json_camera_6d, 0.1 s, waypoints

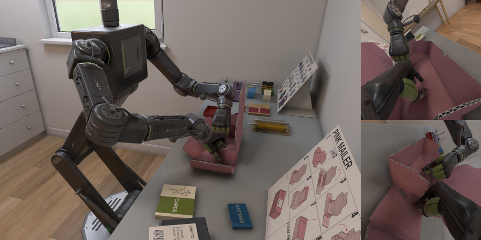R 148 144 1025, 46 85 25, 29 -41 86, 0, tips 15 43 124, 17 54 126, 7 45 63, -10 43 56, -22 41 51. L 151 90 1153, -5 96 27, 30 -24 92, 9, tips 14 -30 124, 15 -64 126, 6 -44 74, -10 -40 66, -22 -39 59. Base. Camera 590, -1 -91 -42
{"right": {"position": [0.148, 0.144, 1.025], "rotation": [-0.838, 0.321, 0.441, 0.295, -0.413, 0.862], "gripper": 0.000, "thumb": [0.015, 0.043, 0.124], "index": [0.017, 0.054, 0.126], "middle": [0.007, 0.045, 0.063], "ring": [-0.010, 0.043, 0.056], "little": [-0.022, 0.041, 0.051]}, "left": {"position": [0.151, 0.090, 1.153], "rotation": [-0.954, -0.120, 0.274, 0.295, -0.241, 0.925], "gripper": 0.009, "thumb": [0.014, -0.030, 0.124], "index": [0.015, -0.064, 0.126], "middle": [0.006, -0.044, 0.074], "ring": [-0.010, -0.040, 0.066], "little": [-0.022, -0.039, 0.059]}, "base": [0.000, 0.000, 0.000]}

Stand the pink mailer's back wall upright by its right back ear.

{"right": {"position": [0.150, 0.156, 1.027], "rotation": [-0.847, 0.310, 0.432, 0.295, -0.401, 0.867], "gripper": 0.001, "thumb": [0.018, 0.064, 0.114], "index": [0.020, 0.031, 0.115], "middle": [0.007, 0.045, 0.063], "ring": [-0.010, 0.044, 0.055], "little": [-0.021, 0.040, 0.052]}, "left": {"position": [0.151, 0.080, 1.148], "rotation": [-0.953, -0.131, 0.272, 0.296, -0.240, 0.925], "gripper": 0.035, "thumb": [0.012, -0.004, 0.125], "index": [0.015, -0.066, 0.126], "middle": [0.006, -0.044, 0.074], "ring": [-0.010, -0.040, 0.066], "little": [-0.021, -0.039, 0.060]}, "base": [0.001, 0.000, 0.000]}
